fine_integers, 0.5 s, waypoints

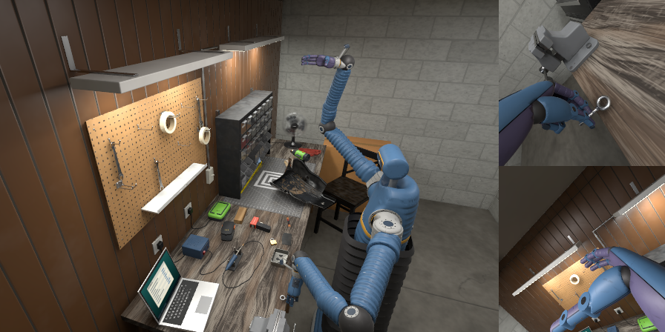R 491 -194 1114, 35 94 -5, 93 -34 11, 116, tips 15 -27 139, 23 111 142, 6 111 142, -11 112 137. L 406 437 11, 0 -14 -99, 0 -99 14, 4, tips 15 -34 144, 24 -53 142, 6 -52 142, -9 -34 59. Camera 300 1476 1331, 28 -84 -46, -95 -32 1
49077,-19371,111431,-14710,-11549,-15113,11620,1506,-2703,13872,2302,11072,14223,603,11097,14214,-1054,11152,13746,40613,43686,1115,29995,39,-15,377,1477,-3390,14407,2353,-5297,14231,631,-5236,14240,-882,-3377,5945

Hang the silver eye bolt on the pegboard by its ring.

49008,-19424,111447,-14694,-11550,-15130,11620,1502,-2701,13873,2305,11069,14224,606,11094,14215,-1056,11148,13747,41792,43694,2897,30031,214,27,0,1579,-4570,14301,2239,-4518,13933,611,-4594,13916,-883,-3523,5781
